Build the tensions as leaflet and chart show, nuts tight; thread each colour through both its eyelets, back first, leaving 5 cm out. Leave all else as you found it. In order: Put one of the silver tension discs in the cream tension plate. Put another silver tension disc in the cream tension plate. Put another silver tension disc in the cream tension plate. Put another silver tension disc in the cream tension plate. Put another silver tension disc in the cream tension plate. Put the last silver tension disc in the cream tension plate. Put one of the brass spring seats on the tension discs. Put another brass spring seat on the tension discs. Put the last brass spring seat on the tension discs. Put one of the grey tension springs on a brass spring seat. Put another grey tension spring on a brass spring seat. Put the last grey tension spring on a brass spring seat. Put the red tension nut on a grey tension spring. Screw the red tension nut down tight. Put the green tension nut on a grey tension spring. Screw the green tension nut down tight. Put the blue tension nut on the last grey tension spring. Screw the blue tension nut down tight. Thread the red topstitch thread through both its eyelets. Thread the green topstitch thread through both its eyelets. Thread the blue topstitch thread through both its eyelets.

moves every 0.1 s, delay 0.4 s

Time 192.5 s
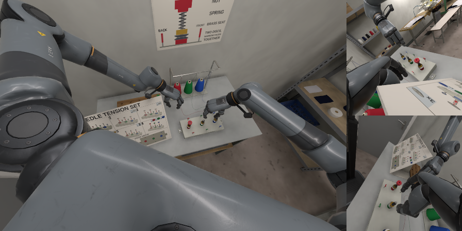C562 R547641324500600500400500505021t517520623i526572625m506544575r487540567e613583250 L498647346507599490400508505032t517478624i526429625m506429625r487460567e416541323 E522562

R489523499500495500500 L479505534500482501500
R498514499 L482504533501482501500
R501505499 L483504531501482502500
L483505528501482503500
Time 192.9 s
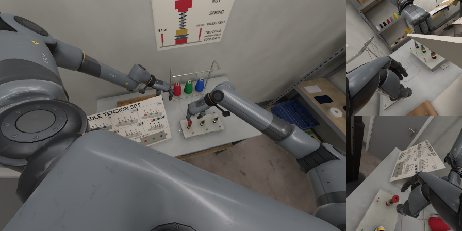C562 R527647323500600500401500488021t517520623i526572625m506544575r487540567e603588260 L487650361511599490403509478032t517478624i526429625m506429625r487460567e411545320 E522562

L484507527502483503500
R500499500 L485511524502483504500
L487515520502483505500
L492521513502484505500
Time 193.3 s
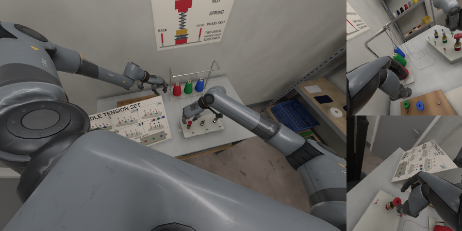C562 R525653322500600500401500485021t517520623i526572625m506544575r487540567e601589260 L478652376511599493412507452032t517478624i526429625m506429625r487460567e410547319 E522562

L495527508502486505500
L498526503502492503500
L500521500
L500512499
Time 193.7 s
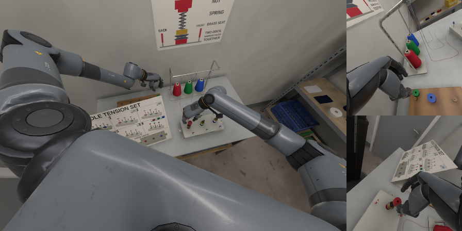C562 R526652322500600500401500485021t517520623i526572625m506544575r487540567e601589260 L472658385506600498427503432032t517478624i526429625m506429625r487460567e410554319 E522562

L501504500
hold
hold
R502508502 L503508496500499502500
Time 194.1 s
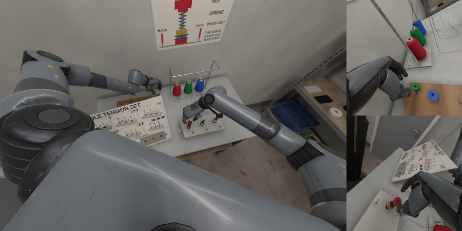C562 R526652322500600500401500485021t517520623i526572625m506544575r487540567e601589260 L471668387503600500434502425032t517478624i526429625m506429625r487460567e410563317 E522562

R504516503499501499500 L505517494
R503517502 L505521495500499502500
R502514503 L503520498
R506509511 L501515499
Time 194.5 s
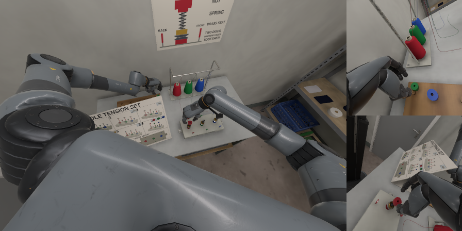C562 R526653323500600500401500485021t517520623i526572625m506544575r487540567e601589260 L471669387502600500434502425032t517478624i526429625m506429625r487460567e411565317 E522562

R511504518 L500511498t500496500i500503500m500503500
R517500515 L501506500t500494500i500505500m500505500
R523499505 L500503500m500505500
R522500493 Lt500495500i500505500m500505500
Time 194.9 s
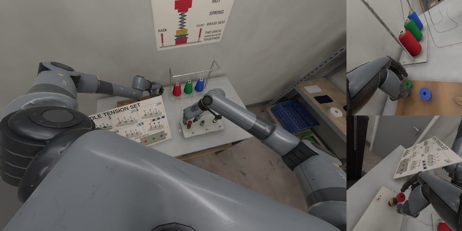C562 R527660324501600499401501486021t517520623i526572625m506544575r487540567e598591261 L473678385500600500435500424032t517478624i526429625m506429625r487460567e413572316 E522562

R518501483i500495499 L501500500t500494499i500505500m500505500
R508501476i500498500 Lt499493499i500505500m500505500
R496503475 L501500499t500498499i499505500m500502500
R484503484i500503501 Lt500496499i500502499m500502499
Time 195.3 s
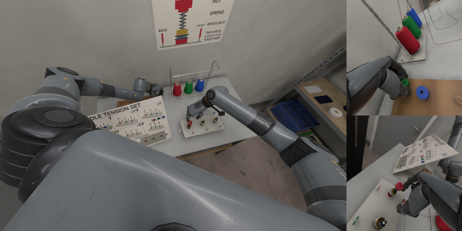C562 R535660329501600499401501486023t517520623i526575625m506544575r487540567e601590261 L474680385500600500435500424024t517474624i525434625m506434625r487460567e414573316 E522562

R477501495i500503500 L498500500t501491498i500503499m500504498r500499498
R479500506 L498500501t502485496i500505498m500506497r500500497
R486500514i500501500 Lt502485496
R496500518 Li499506498m500507497r500500497
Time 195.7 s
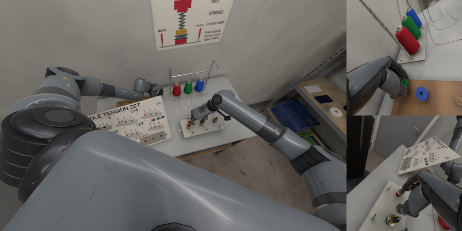C562 R536660321501600499401501486020t517520623i526570625m506544575r487540567e603591256 L473680385500600500435500424019t517473624i525438625m506436625r487460567e413574316 E522562

R504499519 Lr500500497
R505499513
Ri500496500 Lr500500497
R501500500
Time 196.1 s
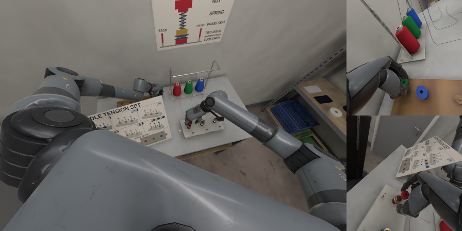C562 R529660324501600499401501486022t517520623i526573625m506544575r487540567e599591261 L473680385500600500435500424017t517471623i525438625m506436624r487460564e414573316 E522562

Ri500496499
Ri500496499 Lr500499498
Ri500496499 L501500500
Ri500496499
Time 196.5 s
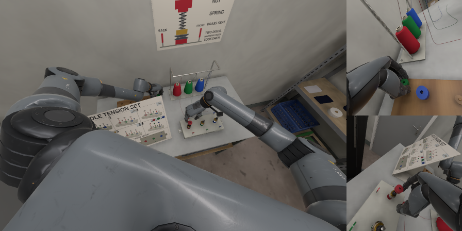C562 R530660328501600499401501486022t517520623i526574625m506544575r487540567e597591262 L473680385500600500435500424017t517471624i525438624m506437624r487460560e414573316 E522562

Lr500499498
Ri500496499
Ri500496500
hold
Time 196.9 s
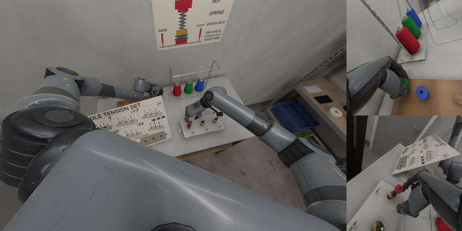C562 R530660328501600499401501486022t517520623i526573625m506544575r487540567e598591262 L473680385500600500435500424017t517471624i525438624m506437624r487459558e414573316 E522562

R506500500e504496501 L500495500
R515500502 L500488500
R521500497 L500479498499499500500
R520500487 L502469493496498500500
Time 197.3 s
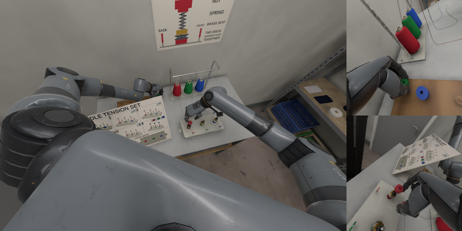C562 R530660328501600499401501486021t517520623i526572625m506544575r487540567e598591262 L473680385500600500435500424017t517471624i525438624m506437624r487458556e414573316 E522562

R512501480 L505462485494496500500
R501502476i500501500 L508459475493494499500
R490502480i500503500 L510462466492493500500
R481501489i501504500 L514469462492493500500e492468496
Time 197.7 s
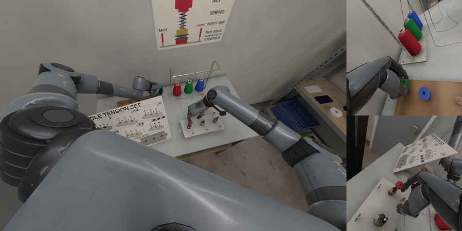C562 R536659328501600499401501487020t517520623i526569625m506544575r487540567e602589259 L473673384500600499436499423017t517471624i525438624m506437624r487458556e412564317 E522562

R479500500i500503500 L521475460493494501500
R482500511 L528480461495496501500
R490500518 L531484465496497501500
R501500521i500501500 L527488474497498502500
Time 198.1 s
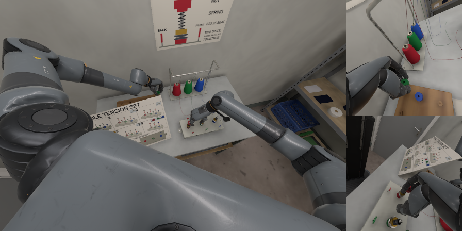C562 R535660321501600499401501486020t517520623i526569624m506544575r487540567e603590257 L477656373501599489443492418017t517471624i525438624m506437624r487458556e406548317 E522562

R511500518i500499500 L518493484498499501500
R518500511i500497500 L509497493
R522500500
R521501488i500494500
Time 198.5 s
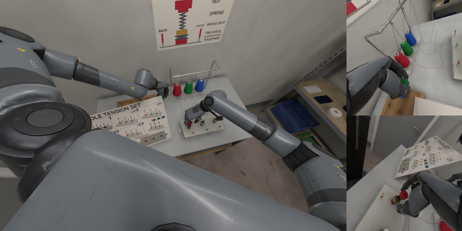C562 R529660325501600499401501486022t517520623i526574625m506544575r487540567e598591262 L489648357501598482449485415017t517471624i525438624m506437624r487458556e407546317 E522562

R514501478i500494500
R502501473
R490502478i500503500
R481502489i500504500
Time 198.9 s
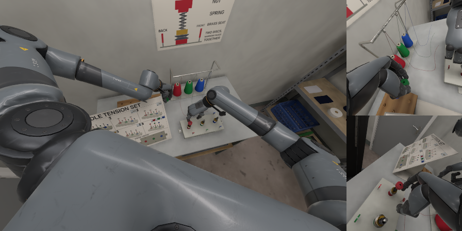C562 R536660328501600499401501487022t517520623i526574625m506544575r487540567e602590259 L492647354501598481449484415017t517471624i525438624m506437624r487458556e408546316 E522562

R478501501
R481501511
R491500517
R501499520
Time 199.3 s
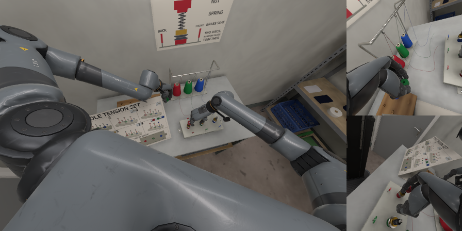C562 R535660321501600499401501486020t517520623i526570625m506544575r487540567e603591257 L492647354500598481449484415017t517471624i525438624m506437624r487458556e407547318 E522562

R511499517
R518499510i500497500
R521500500i500495500 L500500500
R521501488i499493499e516496489
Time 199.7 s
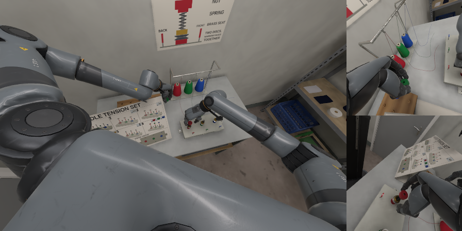C562 R529660325501600499401501486022t517520623i526574625m506544575r487540567e598591261 L492647354501598481449484415017t517471624i525438624m506437624r487458556e408546317 E522562

R514501478i499492499 L502499498
R502501473
R490502478i500502500
R481501488i500503500
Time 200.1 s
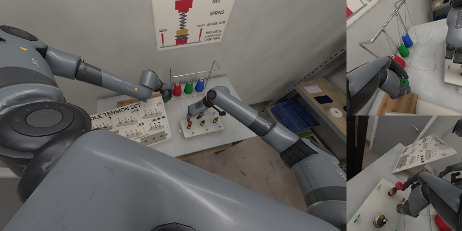C562 R536660328501600499401501487022t517520623i526574625m506544575r487540567e602590259 L492647354501598481449484415017t517471624i525438624m506437624r487458556e408546316 E522562

R478500501i500503500
R481501511
R491500517 L500500500
R501499520i500500501
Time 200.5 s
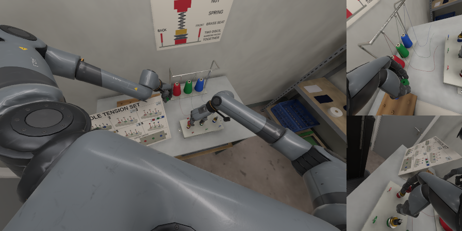C562 R535660321501600499401501486020t517520623i526569624m506544575r487540567e603590257 L492647354500598481449484415017t517471624i525438624m506437624r487458556e407546318 E522562

R511499517
R518500511
R521501500i500495499
R521501488i500493499
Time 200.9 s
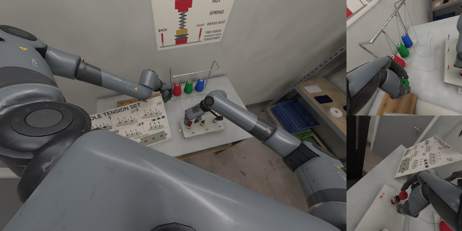C562 R529660325501600499401501486022t517520623i526574625m506544575r487540567e599591262 L492647354501598481449484415017t517471624i525438624m506437624r487458556e407546317 E522562

R514501478i499493499 L502499499
R502501473
R495502479i500502500
R495501491i500503500
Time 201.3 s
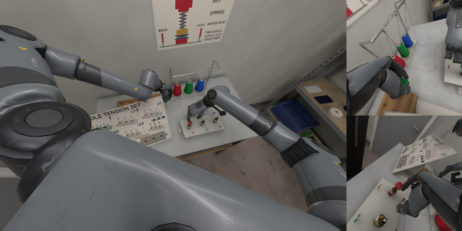C562 R536660328501600499401501487022t517520623i526574625m506544575r487540567e602589259 L492647354501598481449484415017t517471624i525438624m506437624r487458556e408546316 E522562

R497500499i500503500
L499501501
L500500500
hold
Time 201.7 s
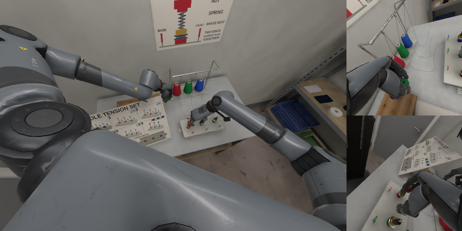C562 R536660321501600499401501486020t517520623i526570625m506544575r487540567e604590256 L492647354500598481449484415017t517471624i525438624m506437624r487458556e407546318 E522562

hold
R500500499 L500499499
hold
hold
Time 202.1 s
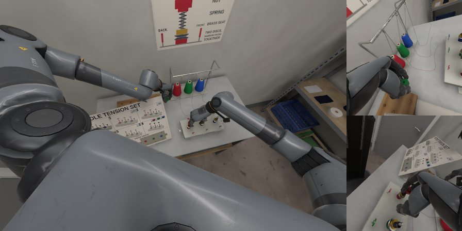C562 R536660321501600499401501486021t517520623i526572625m506544575r487540567e604590255 L492647354500598481449484415017t517471624i525438624m506437624r487458556e407546317 E522562

hold
hold
R491499498
R482500498
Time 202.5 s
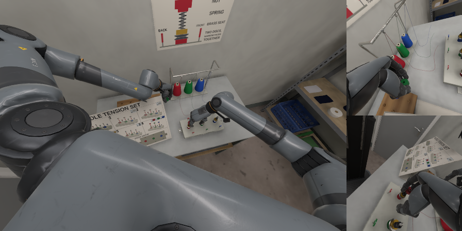C562 R537660321501600499401501486021t517520623i526572625m506544575r487540567e605590255 L492647354501598481449484415017t517471624i525438624m506437624r487458556e407546317 E522562

R480500505
R485500514
R495499519
R505500520
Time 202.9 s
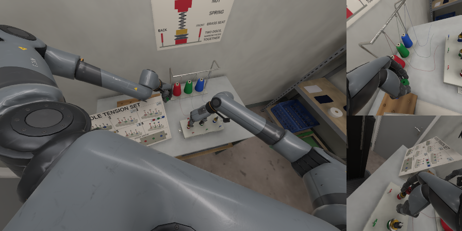C562 R534660320501600499401501486021t517520623i526572625m506544575r487540567e603591256 L492646354500598481449484415017t517471624i525438624m506437624r487458556e407546317 E522562

R515500515e500493507
R521500506i500495500
R523500494
R519501482i499491499 L502499498
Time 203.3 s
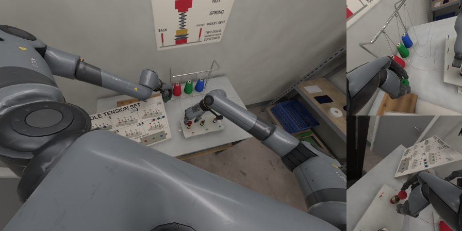C562 R530660326501600499401501486023t517520623i526575625m506544575r487540567e598591262 L492647354501598481449484415017t517471624i525438624m506437624r487458556e408546317 E522562

R509502472i500493499
R497501473
R486501482i500502500
R479501495i500503500 L497501501
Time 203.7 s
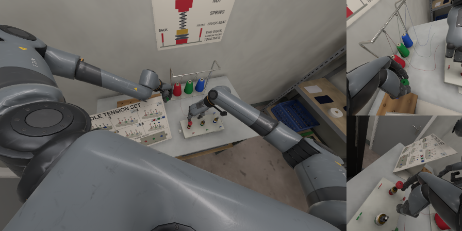C562 R537659328501600499401501487020t517520623i526571625m506544575r487540567e603589258 L492647353501598481449484415017t517471624i525438624m506437624r487458556e408546316 E522562

R479501507i500504501
R485500515
R496499519
R506499519
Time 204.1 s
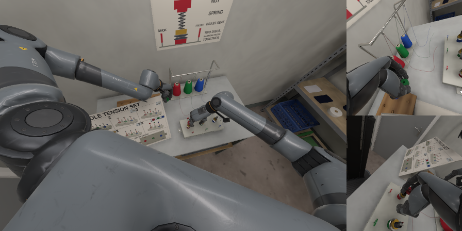C562 R534660320501600499401501486019t517520623i525569624m506544575r487540567e603591257 L492646354500598481449484415017t517471624i525438624m506437624r487458556e407546318 E522562

R515500514 L501499500
R521501507i500495499
R523501496i499491498
R521501485i499486498 L502500500
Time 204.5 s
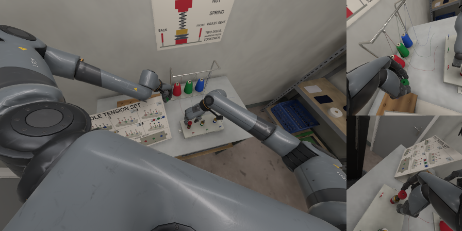C562 R529660326501600499401501486023t517520623i526575626m506544575r487540567e598591262 L492647354501598481449484415017t517471624i525438624m506437624r487458556e407546317 E522562

R515502475i498481498 L504499498e502497502
R508502469
R501502470i498473498 L506496494
R494500487i498472497
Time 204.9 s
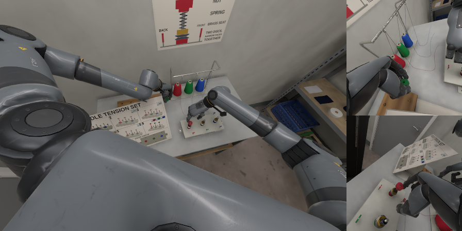C562 R536659328500600500401500487029t517520623i527588625m506544575r487540567e603590258 L492647353501598481449484415017t517471624i525438624m506437624r487458556e408546316 E522562

R484500504i499483497
R482501518i500502501 L496503505
R489501523i501509502 L493503504
R500498528i501513503 L495501501500499500500
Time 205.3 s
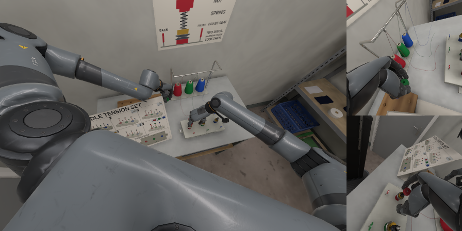C562 R534660321501600500401501487020t517520623i526569624m506544575r487540567e603591257 L492646354501598481449484415017t517471624i525438624m506437624r487458556e408546319 E522562

R515501523i501505501
R523502511e506493501
R525501495i500498500 L504500500
R522500483i499492499 L503498498
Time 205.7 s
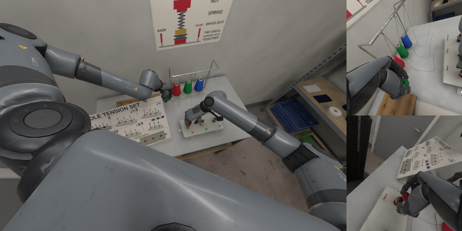C562 R529659326501600499401501485021t517521623i526573625m506544575r487540567e599591263 L492646354501598481449484415017t517471624i525438624m506437624r487458556e408546318 E522562

R513502474i499486499 L503498497500501500500
R505503467498498499500i498479499
R498503465i498475499 L505496494
R493500481i498472498
